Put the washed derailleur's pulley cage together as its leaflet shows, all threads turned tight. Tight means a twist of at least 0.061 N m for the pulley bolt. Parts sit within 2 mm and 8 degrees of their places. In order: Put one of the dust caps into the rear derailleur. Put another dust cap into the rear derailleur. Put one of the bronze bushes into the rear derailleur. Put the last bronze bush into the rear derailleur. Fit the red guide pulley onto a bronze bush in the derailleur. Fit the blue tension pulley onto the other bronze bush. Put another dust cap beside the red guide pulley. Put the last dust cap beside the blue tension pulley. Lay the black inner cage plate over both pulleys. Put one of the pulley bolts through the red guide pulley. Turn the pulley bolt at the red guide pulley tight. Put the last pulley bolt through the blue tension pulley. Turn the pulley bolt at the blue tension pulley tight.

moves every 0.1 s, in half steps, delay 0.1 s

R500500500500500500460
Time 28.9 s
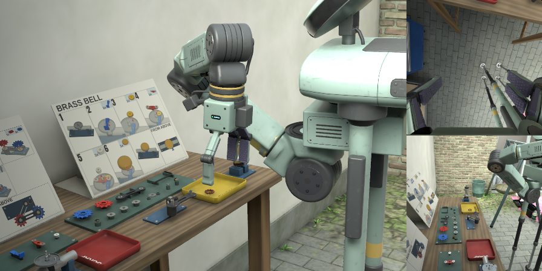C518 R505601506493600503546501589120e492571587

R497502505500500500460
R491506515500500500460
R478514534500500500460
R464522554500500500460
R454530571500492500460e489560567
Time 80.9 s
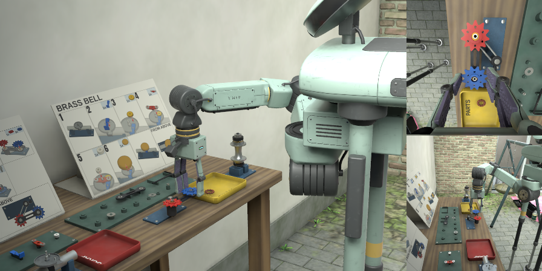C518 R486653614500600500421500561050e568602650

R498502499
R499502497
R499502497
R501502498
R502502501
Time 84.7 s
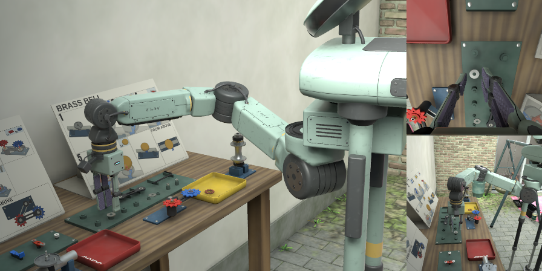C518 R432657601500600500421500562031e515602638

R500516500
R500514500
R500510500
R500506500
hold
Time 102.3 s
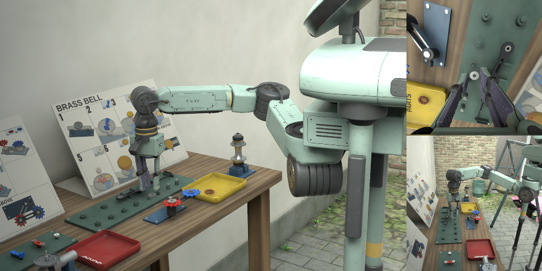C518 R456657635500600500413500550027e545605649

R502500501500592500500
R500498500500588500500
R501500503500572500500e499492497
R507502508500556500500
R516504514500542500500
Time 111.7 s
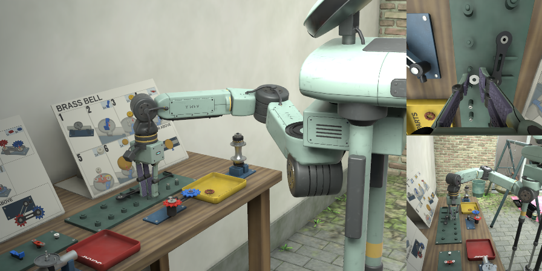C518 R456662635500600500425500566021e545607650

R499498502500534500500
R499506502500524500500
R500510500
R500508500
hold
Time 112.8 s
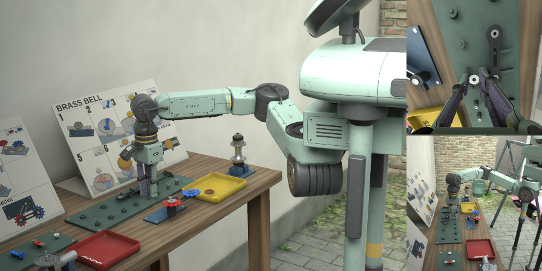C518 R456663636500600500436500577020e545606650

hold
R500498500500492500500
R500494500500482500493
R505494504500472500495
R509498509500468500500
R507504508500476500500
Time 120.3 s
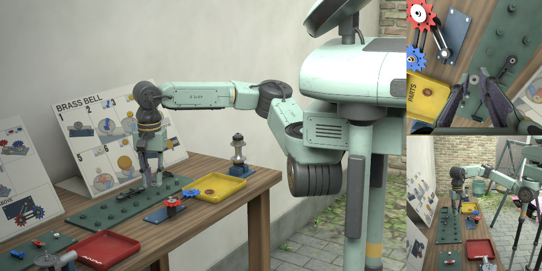C518 R463651628499600501403499525021e550603650

R585480440499508497500
R585490440499508497500
R580496447499506497500
R563504459498504499500
R541512473
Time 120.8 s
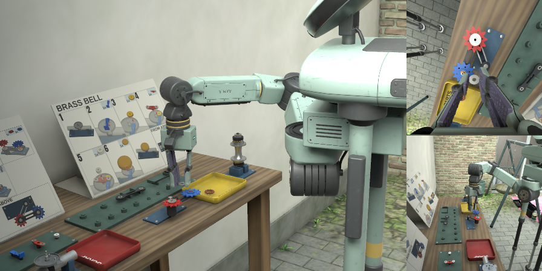C518 R482648615499600501405499530021e565600649

R520512485498502499500
R507508494
hold
R500502500
hold
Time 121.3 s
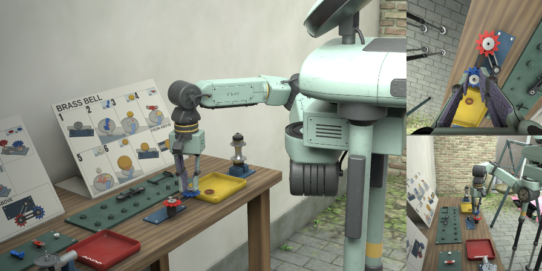C518 R485650613500600500405500531021e567601649

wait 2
R500502500
R500504500
R500506500
hold
R500504500
R500504500
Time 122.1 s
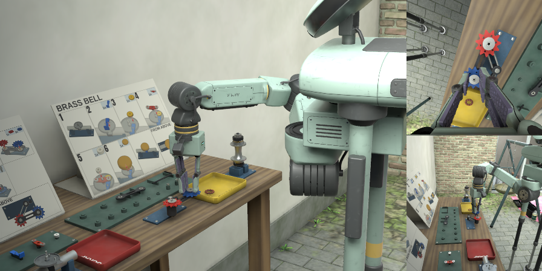C518 R485650613500600500405500531021e567601649

hold
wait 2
R500502500
R500502500500500500510
R500502500500500500507
hold
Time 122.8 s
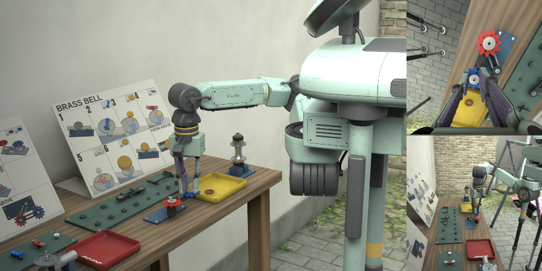C518 R485651613500600500405500531023e567601649

hold
hold
R500492500
R497484501500500500497
R482480509500506500500
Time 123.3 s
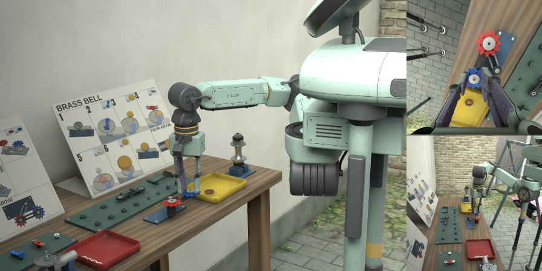C518 R485650613500600500405500531025e567601649

R462480520500512500500
R437492532500518500500
R420504540500524500500
R413512546500526500500
R409512548500528500500
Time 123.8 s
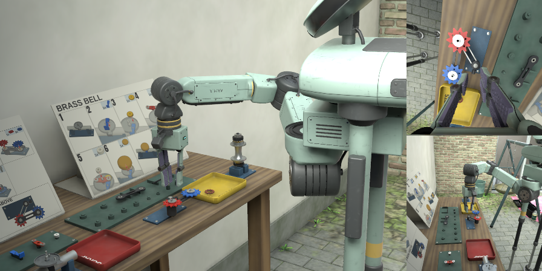C518 R469648621500600499411501546025e554599649

R409514548502528501500
R411514545502528501500
R413516546502528501500
R418520544501526503500
R438524533501518503500
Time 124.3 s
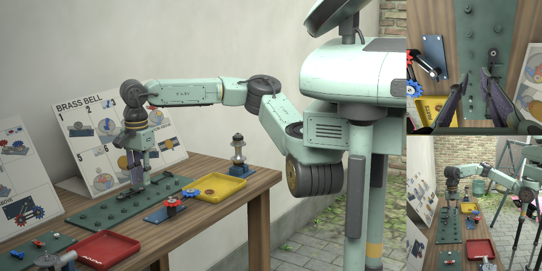C518 R447652633501600499425501566025e536600646

R459526521
R481520509
R492512503
R499504502502502501500
hold
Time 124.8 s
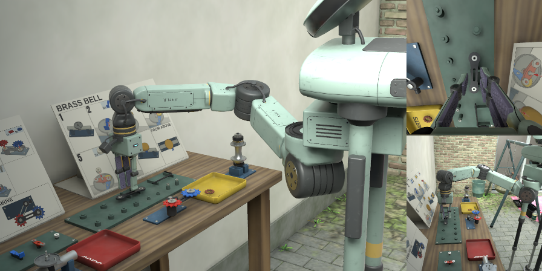C518 R441656636500600500428500569025e531603645

hold
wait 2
R500508500
R502514501
R502518501
R500516500
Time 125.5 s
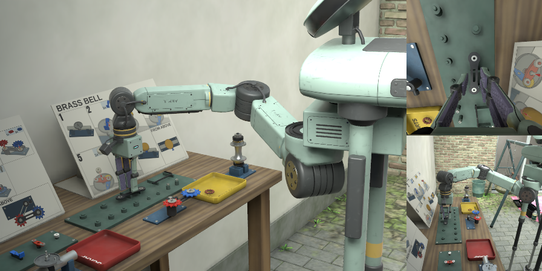C518 R442659636500600500428500570025e531603646

R498512499
R500508500
R500504500
hold
R500502500500500500484
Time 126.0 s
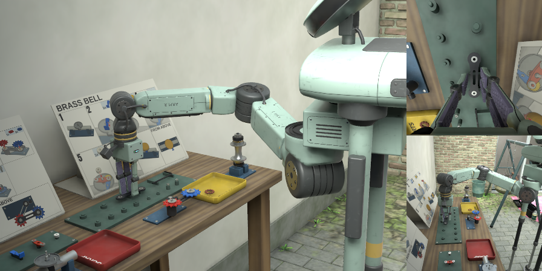C518 R442660636500600500428500569025e531604646

hold
hold
hold
hold
hold
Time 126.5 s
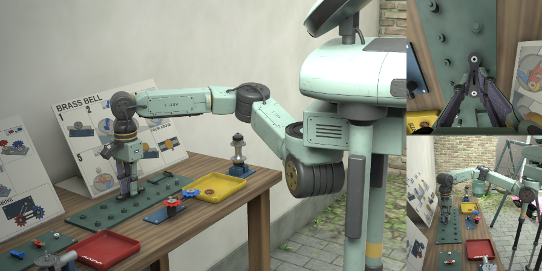C518 R442661636500600500428500570016e531604646

hold
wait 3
R500490500
R503476499
R508460493
R521452483
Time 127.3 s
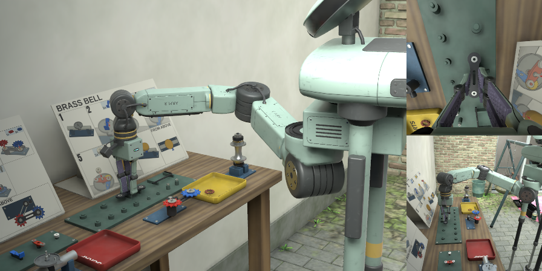C518 R442657636500600500428500569015e532602646

R544458467500496500500
R565468451500494500500
R579480440498494499500
R582486437498494499500
R583492435499494497500
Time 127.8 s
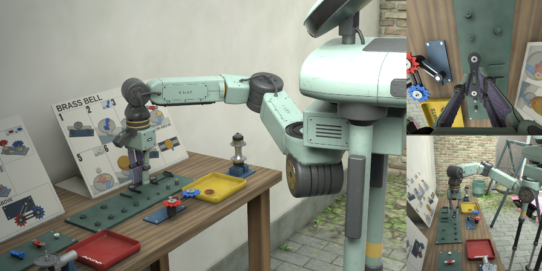C518 R458649623499600501425499566015e545597647

R585492436499492497500
R582494437
R574496444498494499500
R556506455
R538512471
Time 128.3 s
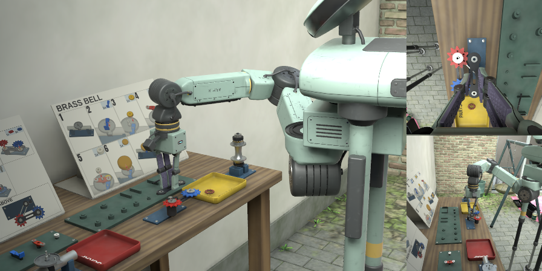C518 R476647609499600501422499562015e558594647

R518514484
R507510494
hold
hold
hold
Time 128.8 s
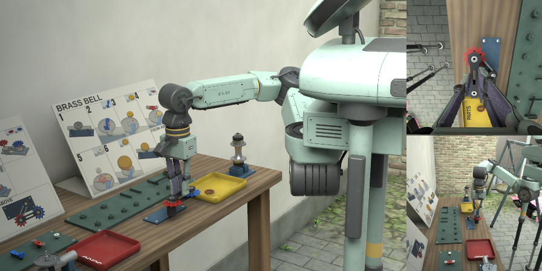C518 R480650606500600500422500562015e560595648

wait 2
R500502500
hold
R500504500
R500504500
R500506500
hold
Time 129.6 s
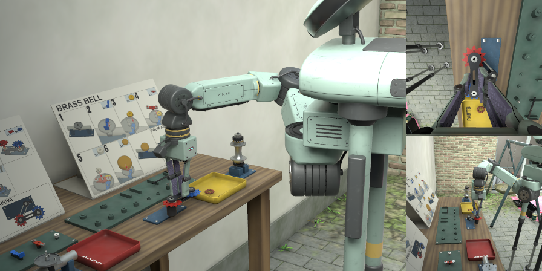C518 R479651606500600500422500562015e560596648

hold
R500502500
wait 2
R500502500500498500510
R500502500500500500506
hold
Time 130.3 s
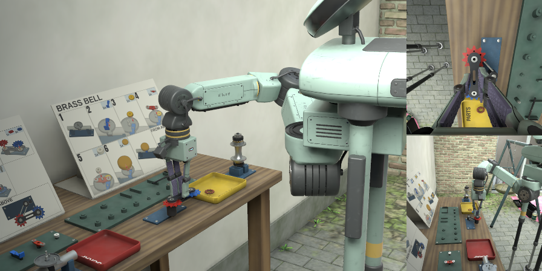C518 R479651606500600500421500562020e560596648

hold
R500494500
R500488500
R497482512500498500494
R491480533
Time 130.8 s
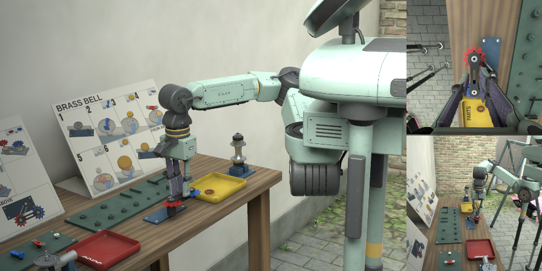C518 R479649608500600500421500561015e560595648

R482488562
R478502587
R474512603
R473516606
R473518606
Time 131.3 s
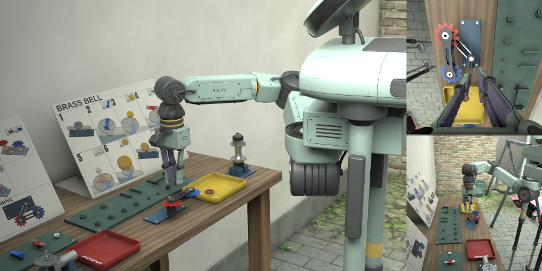C518 R473650631500600499421500562015e561600649

R473520600
R477524588
R484530563
R489528537
R495518515
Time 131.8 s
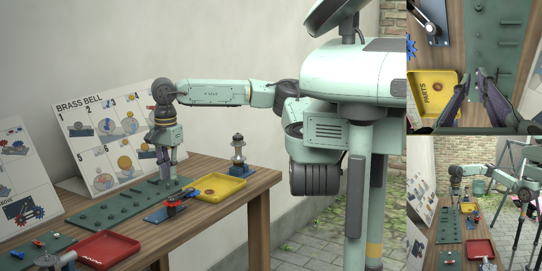C518 R469656648500600500421500562015e559605651

hold
R500502500
R500500500500500500500
hold
hold
hold
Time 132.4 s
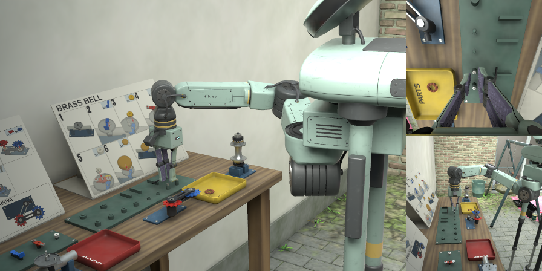C518 R469657648500600500421500561015e559605651

R500506500
R500510500
R500512500
R500512500
R500510500
R500506500
